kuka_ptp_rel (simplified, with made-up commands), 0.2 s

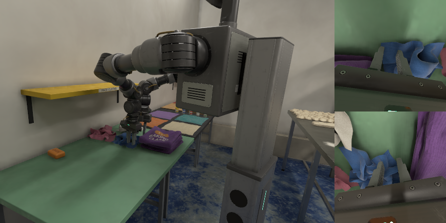R joints 80 2 -113 60 -61 6 29, 581 -57 48, -1 9 -100, -85 -52 -4, 30. L joints 83 3 -121 79 -58 -3 83, 523 66 35, 4 0 -100, 100 9 4, 29. Torso joints 778. Base. Camera -301 719 467, 64 -74 -23, -75 -66 6

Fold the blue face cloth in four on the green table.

R: PTP_REL {A1 -0.01, A2 -0.02, A3 -0.01, A4 -0.06, A5 0.01, A6 0.03, A7 -0.03}
L: GRIP(47.2)
